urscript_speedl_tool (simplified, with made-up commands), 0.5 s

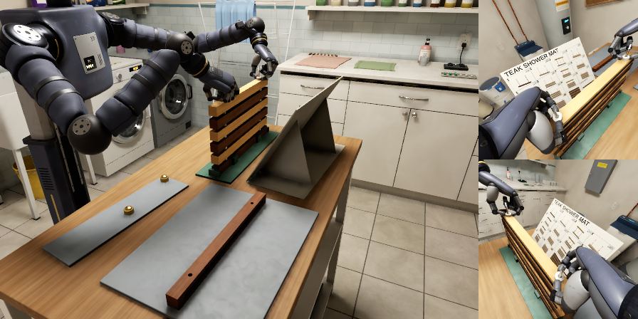R -55 315 999, -2 92 39, 100 0 6, 7, tips 17 31 106, 18 62 108, 6 45 62, -10 43 56, -22 42 51. L 69 316 1244, -28 92 -27, -70 0 72, 8, tips 17 -30 106, 18 -62 108, 6 -45 65, -10 -42 57, -22 -42 52. Base. Camera 550, -1 46 89, 100 1 0

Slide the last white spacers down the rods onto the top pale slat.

right: speedl(in_tool([0.000, 0.000, 0.000, 0.00, 0.00, 0.00]), a=5)
right: rq_move(199)
right: set_thumb([-0.002, -0.021, 0.003])
right: set_index([-0.002, 0.021, -0.001])
right: set_middle([0.000, 0.000, 0.010])
right: set_ring([0.002, -0.007, 0.006])
right: set_little([0.001, -0.006, 0.006])
left: speedl(in_tool([0.000, 0.000, 0.000, 0.00, 0.00, 0.00]), a=5)
left: rq_move(203)
left: set_thumb([0.000, 0.014, 0.001])
left: set_index([-0.002, -0.021, 0.000])
left: set_middle([0.000, 0.002, 0.010])
left: set_ring([0.000, 0.000, 0.004])
left: set_little([-0.002, 0.004, 0.010])
set_base([0.000, 0.000, 0.000])
